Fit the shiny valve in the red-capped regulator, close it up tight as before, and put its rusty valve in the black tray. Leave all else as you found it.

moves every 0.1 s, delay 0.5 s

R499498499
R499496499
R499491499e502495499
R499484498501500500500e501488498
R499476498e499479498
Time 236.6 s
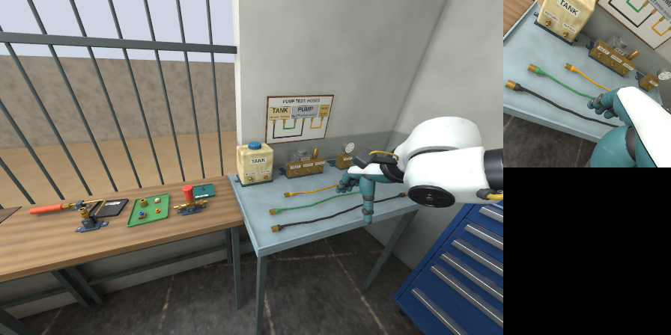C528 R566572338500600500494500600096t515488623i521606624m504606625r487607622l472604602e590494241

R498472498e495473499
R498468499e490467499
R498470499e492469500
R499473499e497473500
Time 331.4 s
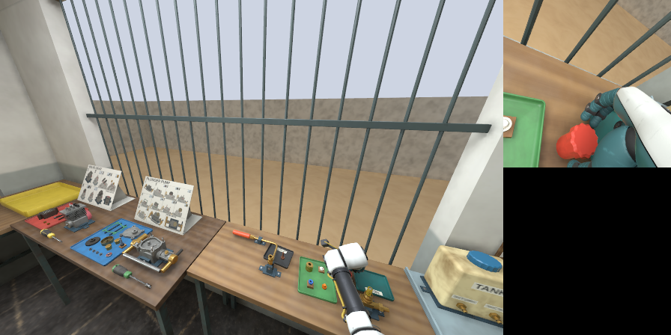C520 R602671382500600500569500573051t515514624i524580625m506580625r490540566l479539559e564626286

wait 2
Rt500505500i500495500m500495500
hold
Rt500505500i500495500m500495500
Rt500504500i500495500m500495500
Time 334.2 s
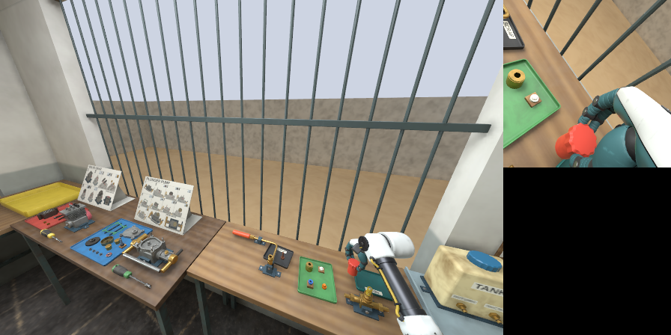C520 R603649375501600500487500599034t515521624i525571625m507570625r490541557l479540552e586620277

R505491471500459501500
R505499475500463501500
R503506482499468501500
R500510489499476500500
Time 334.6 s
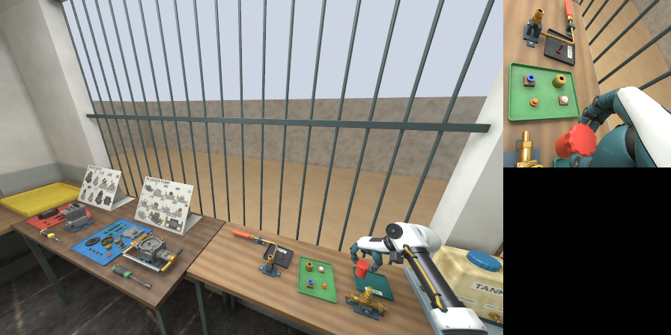C520 R605641367501600500437500578034t515521624i524571625m507570625r490542557l478541551e597611276

R499509495499483500500
R498505498500490500500
hold
hold
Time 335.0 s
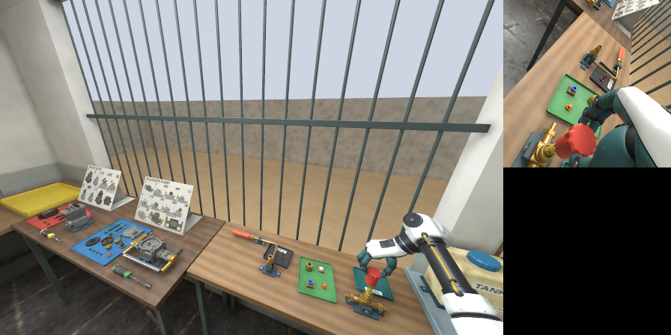C520 R607639357500600501407500536034t516521624i524571625m507570625r490542556l478542551e599604279

hold
hold
R499498498
hold
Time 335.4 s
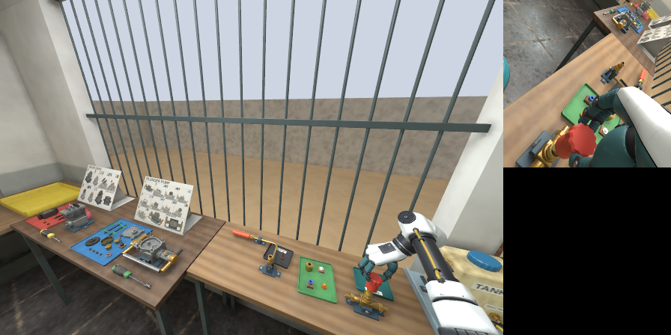C521 R607643356499600501401499516034t516521624i524571625m507570625r490542556l478542551e595602286

hold
R498499498
R498501498
R498503499499500499500
R498505499
R498505499
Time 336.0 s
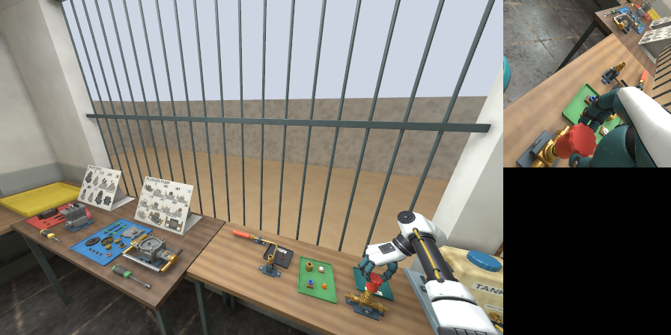C520 R607643356500600500401499516034t516521624i524571625m507570625r490542556l478542551e595602286

R499505498
R499504498
R499504498
R499504499
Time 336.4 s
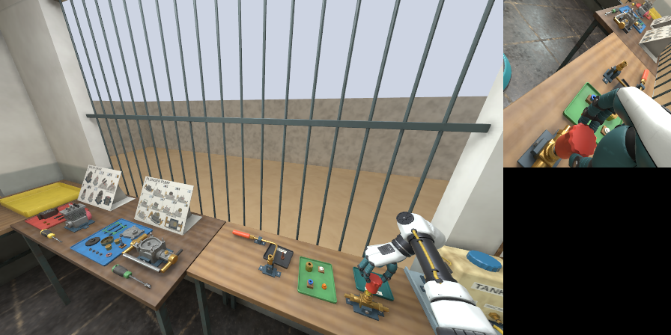C520 R607644356500600500401500516034t516521624i524571625m507570625r490542556l478542551e594603286

R498504499
R498504499
R499504498
R499505498
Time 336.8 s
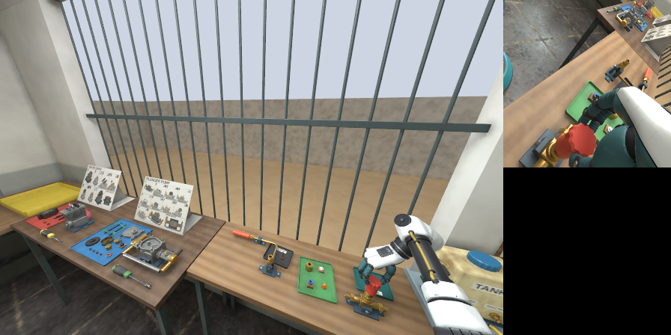C520 R607647356500600499401500516034t516521624i524571625m507570625r490542556l478542551e593603286

R499504498t501524494m499489497r500501499
R499504498
R499504498
R498504499
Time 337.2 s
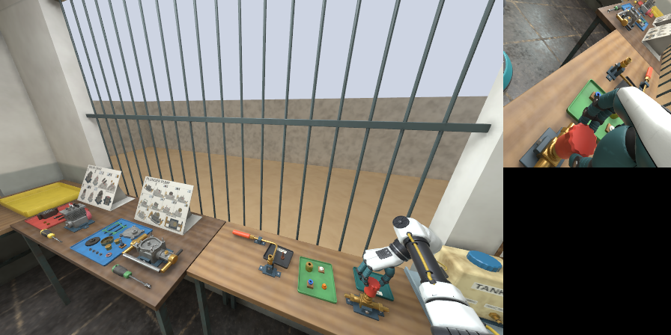C520 R607650356500600499401500516034t516521624i524571625m507570625r490542556l478542551e593604287

R499498498
R499497499
R499498499
hold
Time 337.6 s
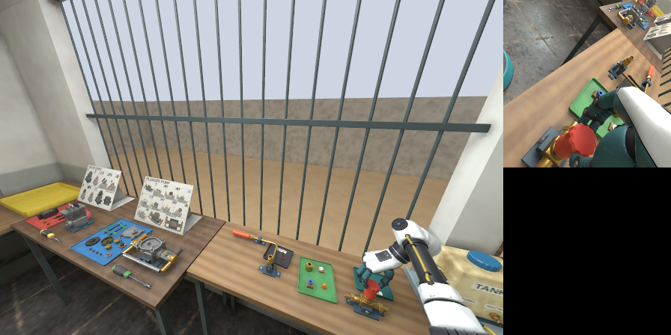C520 R607652356500600499401500516034t515521624i524571625m506570625r490543556l478542551e592604287

hold
hold
hold
R498499499
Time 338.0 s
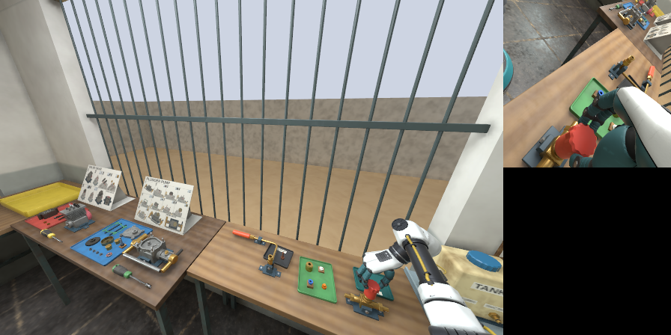C520 R608652356500600499401500516034t515521624i524571625m506570625r490543556l478542551e592604287

hold
R498500499
hold
R499499499
R499498498
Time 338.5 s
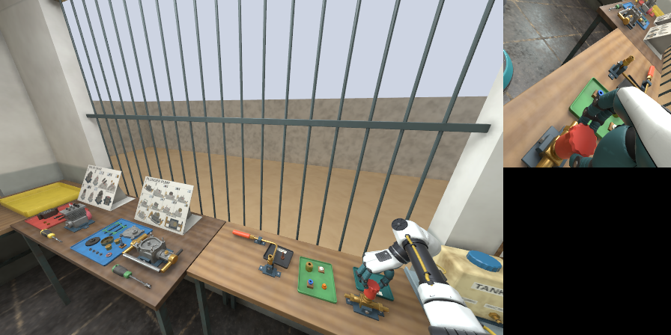C520 R607652356500600499401500516034t515521624i524571625m506570625r490543556l478542551e592604287

R498498498
hold
R498497499
hold
R498498499
R498499498
R498500498
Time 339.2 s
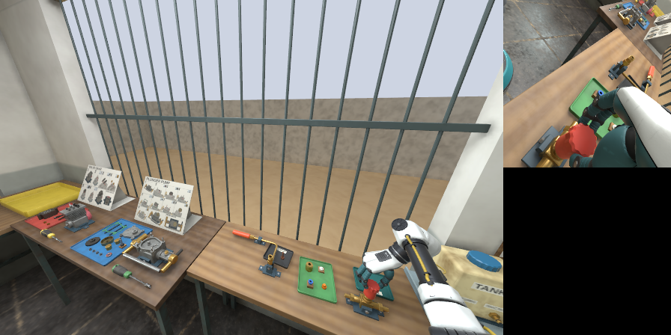C520 R607652356500600499401500516034t515521624i524571625m506570625r490543556l478542551e592604287

hold
R499500499
R500500498
R499501498
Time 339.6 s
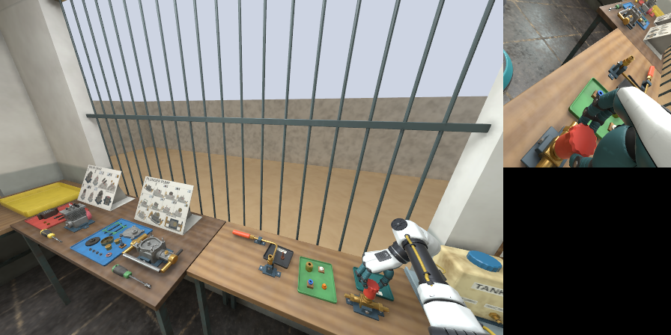C520 R607652356500600499401500516034t515521624i524571625m506570625r490543556l478542551e592604287

hold
hold
hold
R499498498
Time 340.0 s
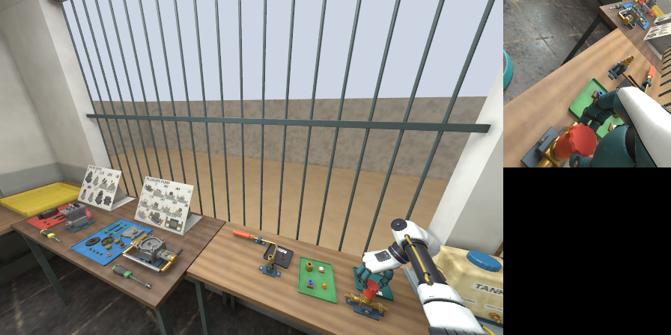C520 R607652356500600500401500516034t515521624i524571625m506570625r490543556l478542551e592604287

hold
R499499498501501500500
R498500497
R498501497
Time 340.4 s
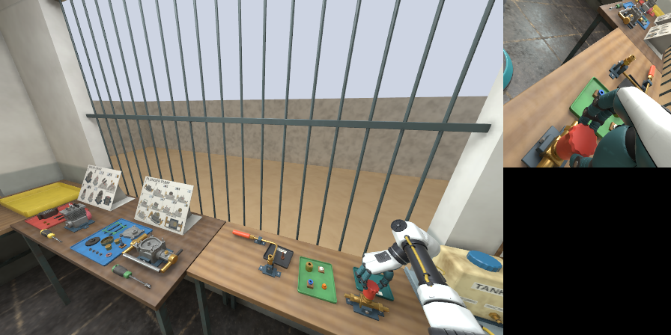C521 R607653356500600499401500516034t515521624i524571625m506570625r490543556l478542551e592605287

R499502498
hold
hold
R499502498500500501500
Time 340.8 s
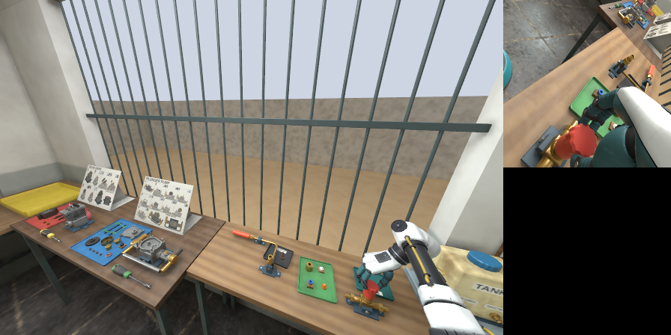C521 R607653356500600500401500517034t514521624i524570625m506570626r490543556l478542551e592605286

R499501498
hold
hold
R499498499
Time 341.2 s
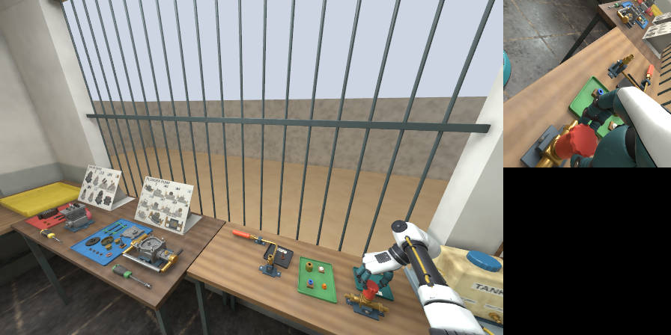C520 R608653356500600501401500517034t514521624i524570625m506570626r490543556l478542551e592605287

hold
hold
Rt504524494m500489496
hold
R499499498501504500500
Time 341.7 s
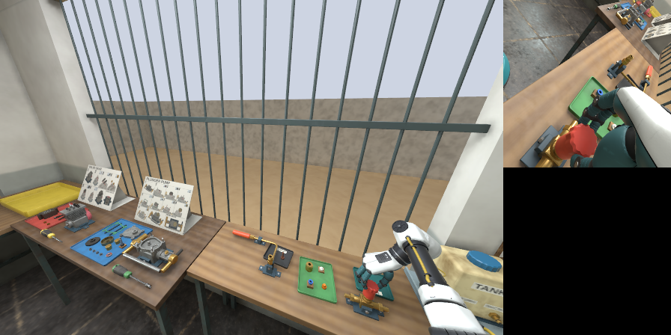C520 R607653356499600501401499517034t514521624i524570625m506570626r490543556l478542551e592604287

R499499498500518499500
R500499498500534499500
R500499498500544500500
R499499498500547500500
R499499498500548501500
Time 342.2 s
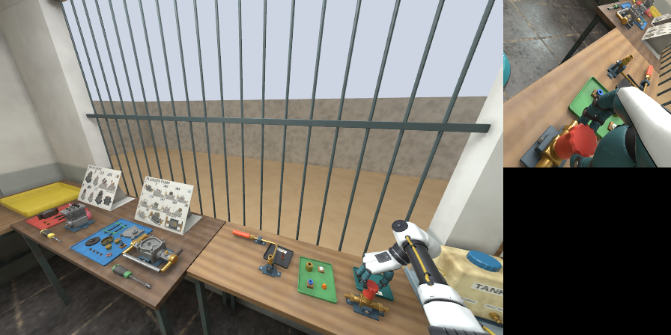C520 R607653356499600501401499517034t515521624i524570625m506570626r490543556l478542551e592604287

R498499498500548501500
R498499498501548501500
R498499498501548500500
R498499499501548500500
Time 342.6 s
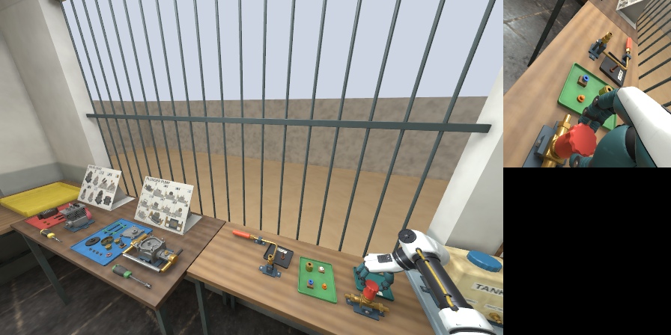C520 R608653356501600500414500550034t515522624i524571625m506570625r490543556l478542551e600610273

R498500499500549500500
R498500499500553500500
R498500499500557500500
R498500499500561500500
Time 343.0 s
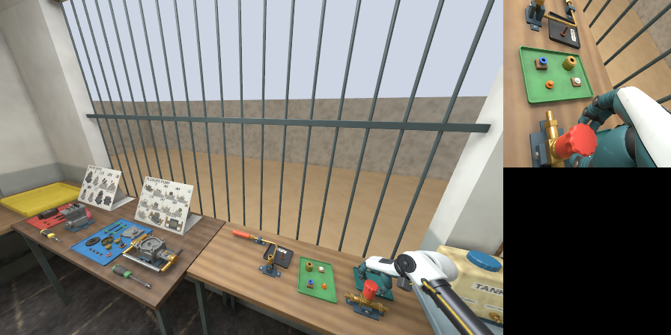C520 R607653356500600500460500592034t515522624i524571625m506570625r490543556l478542551e606611256

R498500499500562500500
R498500499499562500500
R498500499499561500500
R498500499499562500500
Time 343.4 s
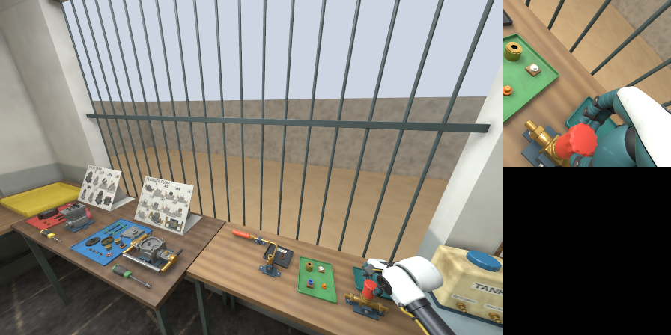C520 R607653356500600500514500599034t515522624i525571625m506571625r490543556l478542551e599621253

R498499500499560499500
R498499500499543499500
R498499499499521499500
R499499499500506500500
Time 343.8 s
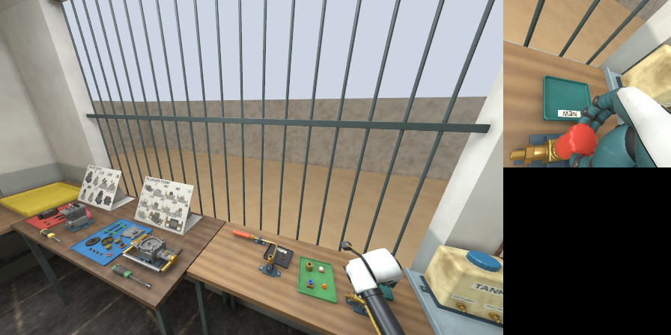C520 R608654356499600501586500552034t515522624i525571625m506570625r490543556l478542551e577632267

hold
hold
R499499499500499500500t502514497i498492499m500493498
R499498499500497500500t500502500i500499500m500499500
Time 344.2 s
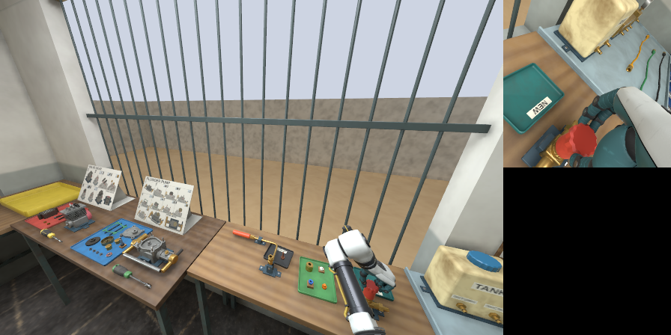C520 R608654356500600501598500480034t515522624i524571625m506570625r490543556l478542551e565626284

R499498499500494500500t500498500i500502500m500502500
R498498499500488500500t500496500i500504500m500504500
R499499499500471500500t500493500i500507500m500508500r500499501l500499501
R499498499500454500500i500507500m500508500r500499502
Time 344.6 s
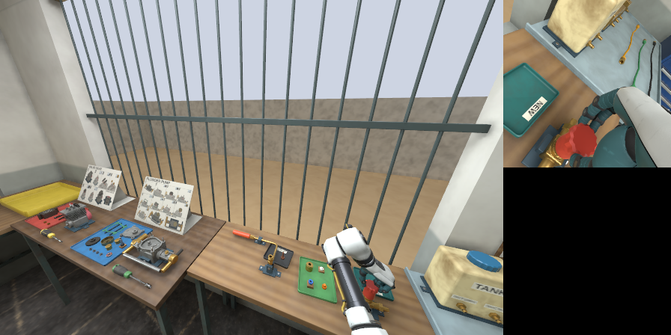C520 R608654356500600501597500475034t515522624i524571625m506570625r490543556l478542551e564626286

R500498498500443500500t500497500i500504500m501505500r500500505l500499504
R500497499500439499500m501501500r500499504l501499504
R499498499501439499500i499499500r500499507l501499506
R499497499501439500500
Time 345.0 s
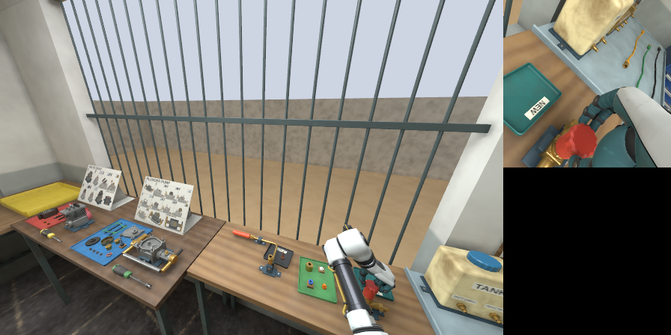C520 R608654356500600501599500483039t515519625i524573625m506573626r490543556l478542551e565627284

R498497499500440501500r500499505l500499504
R498497500500442501500r500500502l500500502
R498498500501446501500
R499497500501450501500
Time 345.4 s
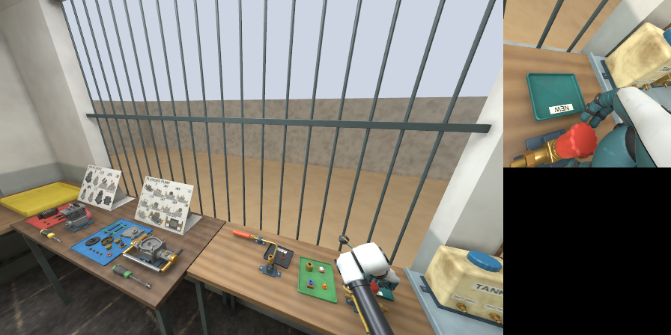C520 R608654356500600500587500548050t515514625i524579625m506580626r490542560l478540554e576632268

R500497500501453501500
R500497500501454501500
R501498500500455500500
R500497500500454500500
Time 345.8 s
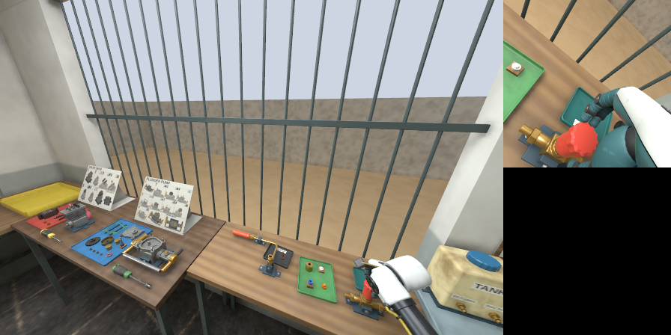C520 R607654356501600499526501596050t515514625i523579625m507579626r490540566l478539559e597622254

R499497501500452500500
R499497500500451501500
R498498500500454500500
R498498499500458500500
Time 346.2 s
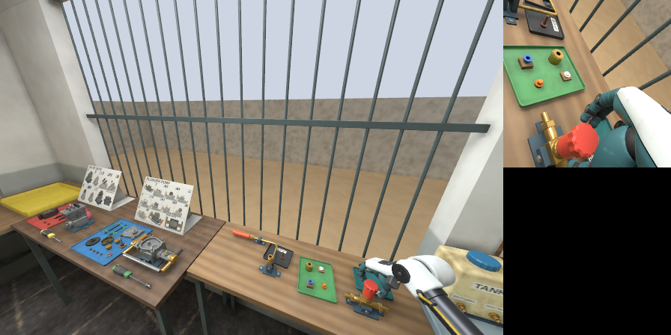C520 R607654356501600500463500593050t515514625i523579625m507579626r490541566l478539559e606612255

R498498499500463499500
R497497498499477500500
R498497497499490499500
hold
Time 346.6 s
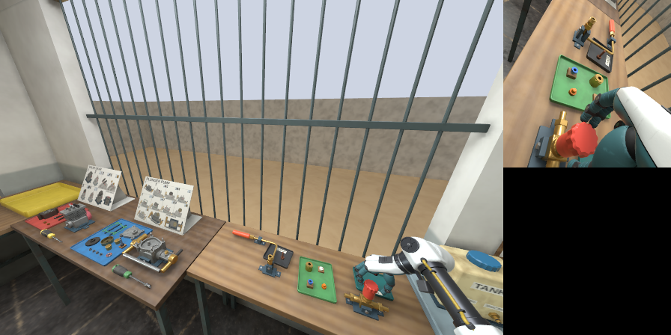C520 R608654356500600500416500554050t515514625i523579625m507579626r490541566l478539559e600610272

R500498497
Rt500501500i500499500m500498500
Rt500505500i500495500m500494500
hold
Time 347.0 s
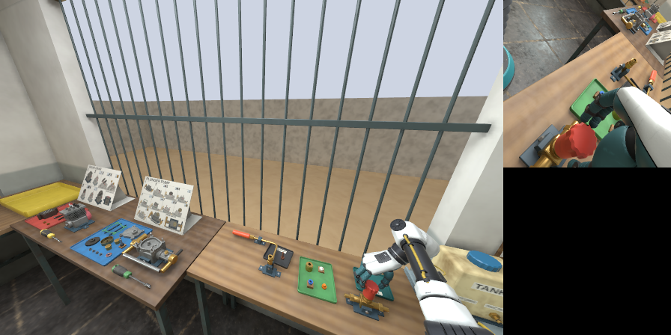C521 R607654356499600501400499509050t515514625i523579625m507579626r490541566l478539559e591602290

Rt500505500i500495500m500494500
Rt500504500i500495500m500494500
Rt500504500i500495500m500494500
Rt500500499i500499500m500499500
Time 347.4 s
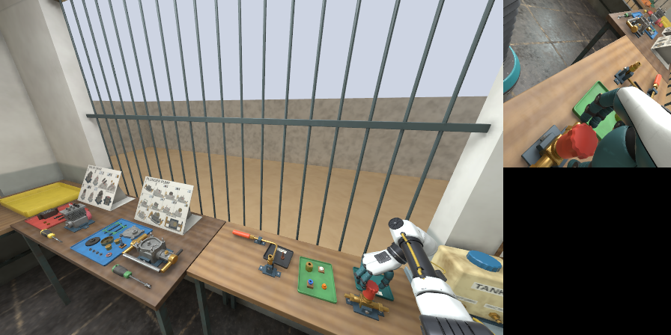C520 R607654356500600500400500507049t515514625i523578625m507579626r490541566l478539559e590602291

Rt500509498i500496499m500495498r500500499l501500499
Rt501518496i499492498m499491496r500500497l501500497
Rt502524494i499489497m499488495
Rr500500497
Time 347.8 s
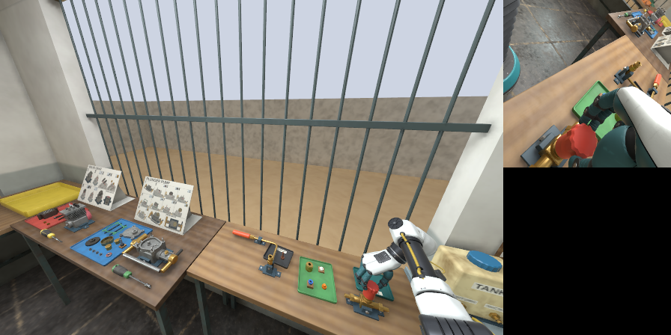C520 R607654356500600500400500508038t515519625i524572626m507572626r490541566l478539559e590602291

R499498498500509500500i499489497m500488496r500500497l500500498
R500498498500523500500l501501498
R500497498500534500500r500500497l501501498
R500497498501541500500r500501497l500501498
R500498498501545500500
R499498498501548500500r500501497l500500498
